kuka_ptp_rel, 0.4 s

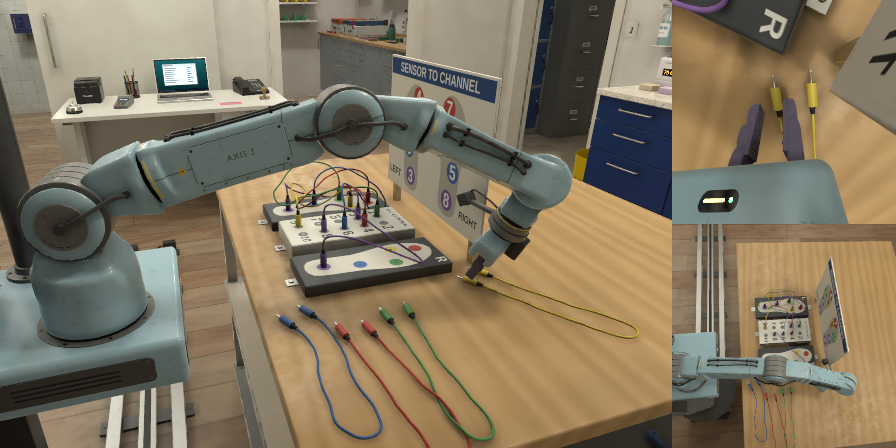R joints 8 69 -7 47 -8 100 6, 703 -60 37, -24 34 -91, 82 57 0, 23. Torso joints 516. Base. Camera 204 -741 480, 29 87 -41, 95 -32 0

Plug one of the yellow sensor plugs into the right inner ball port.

PTP_REL {A1 -0.47, A2 0.57, A3 0.37, A4 2.60, A5 1.93, A6 -4.12, A7 1.05}
